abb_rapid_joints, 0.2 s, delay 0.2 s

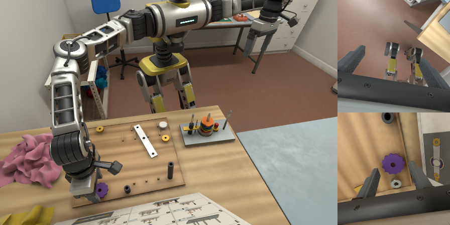R joints 89 66 -106 54 -80 76 -80, 457 -569 44, 0 0 -100, 92 -40 0, 59. L joints 112 49 -88 116 111 -100 69, 362 178 256, 0 0 -100, 0 -100 0, 110. Torso joints 355. Base. Camera 741 -510 571, -59 40 -71, 54 84 2
T_ROB_R: MoveAbsJ [88.6,66.0,-105.9,53.9,-79.9,75.8,-79.7], vmax, fine, tool0;
T_ROB_R: g_MoveTo 59.0;
T_ROB_L: MoveAbsJ [111.7,49.3,-88.0,116.2,111.2,-100.0,69.1], vmax, fine, tool0;
T_ROB_L: g_MoveTo 110.0;
Set_torso [355.3];
Set_base [0.0,0.0,0.0];

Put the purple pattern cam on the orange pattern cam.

T_ROB_R: MoveAbsJ [86.1,65.3,-105.9,53.0,-79.2,73.5,-80.0], vmax, fine, tool0;
